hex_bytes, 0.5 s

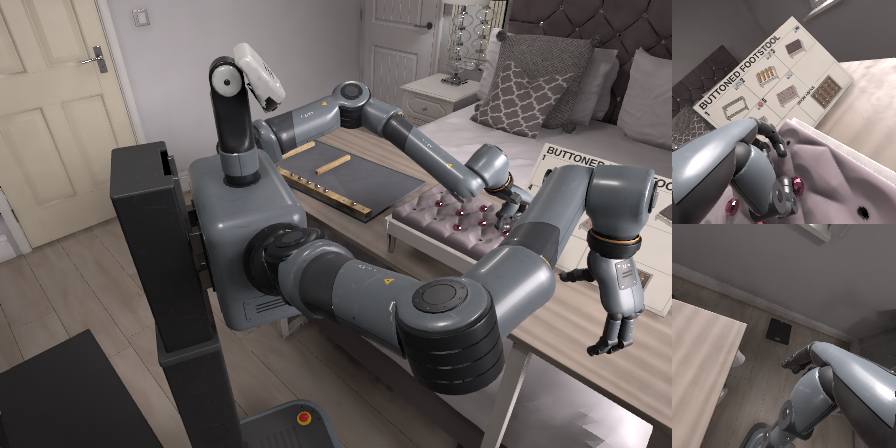R 404 523 512, -15 89 42, 34 45 -83, 96, tips 17 -13 122, 29 102 125, 6 107 124, -18 107 121. L 425 619 882, 2 100 0, -89 2 -45, 14, tips 17 -25 106, 26 -68 109, 6 -44 75, -13 -40 66. Base. Camera 767, -1 56 83, 100 2 0

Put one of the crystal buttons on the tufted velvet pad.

8008008008008008000008008008008008008008008008008008008005C68B8623800800800D6B8007FA7F1800800800800800800800800800800800800
